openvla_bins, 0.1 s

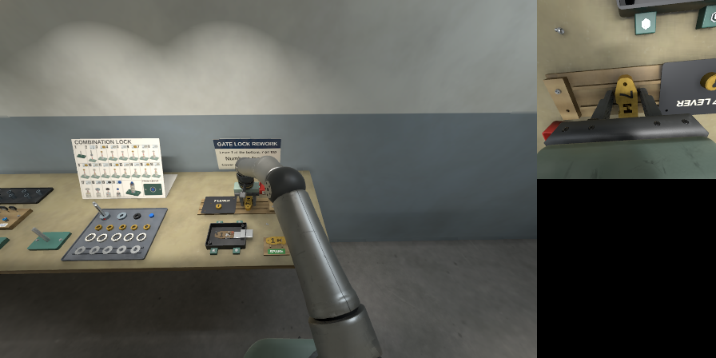R -98 117 969, 0 75 66, -100 1 -2, 48. Camera 750, 0 -76 -65

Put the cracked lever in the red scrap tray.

128 124 125 128 128 128 111
